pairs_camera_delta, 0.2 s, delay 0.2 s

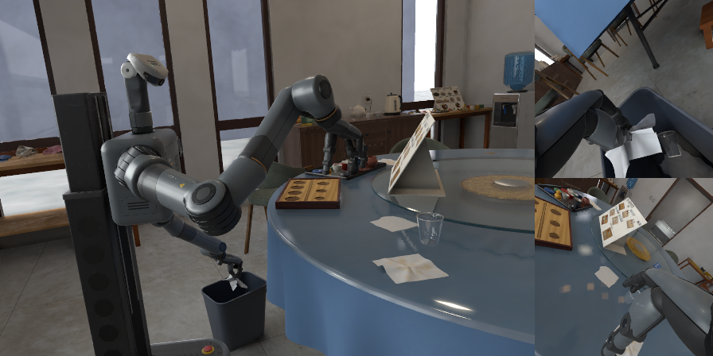R 197 -31 1000, 7 97 23, 83 -19 53, 96, tips 17 -13 122, 29 106 123, 6 107 125, -13 40 68. L -149 483 1881, 12 94 32, -85 26 -46, 0, tips 16 -39 124, 24 -51 125, 6 -47 124, -14 -43 56. Base. Camera 1212, -7 -97 -23

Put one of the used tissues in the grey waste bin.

R: position x=+16 y=+23 z=-11 rotation rx=+0.3 ry=+3.7 rz=+1.2 grip=-15 thumb thumb_x=+0 thumb_y=+11 thumb_z=+1 index index_x=-1 index_y=-12 index_z=+1 middle middle_x=+0 middle_y=-13 middle_z=+0 ring ring_x=+0 ring_y=+0 ring_z=-2 | L: position x=+1 y=-4 z=-1 grip=+1 thumb thumb_x=+1 thumb_y=-1 thumb_z=-2 index index_x=+1 index_y=-8 index_z=+0 middle middle_x=+0 middle_y=-10 middle_z=-1 ring ring_x=+0 ring_y=+2 ring_z=+7
